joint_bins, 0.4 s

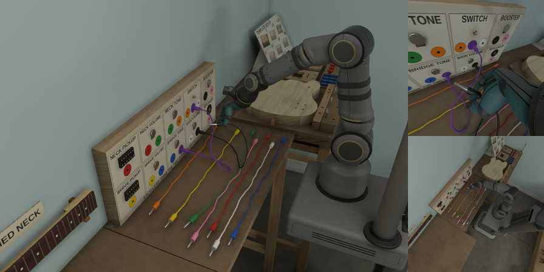R joints -1 4 -17 124 13 20 42, 482 -69 159, 24 48 -84, 56 -78 -28, 3, tips 15 27 90, 16 47 92, 6 37 53. Torso joints 588. Base. Camera 65 917 797, 37 -76 -53, -90 -43 -2

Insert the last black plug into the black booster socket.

123 158 97 95 84 134 197 0 129 133 125 129 123 124 128 128 128 128 128 128 128
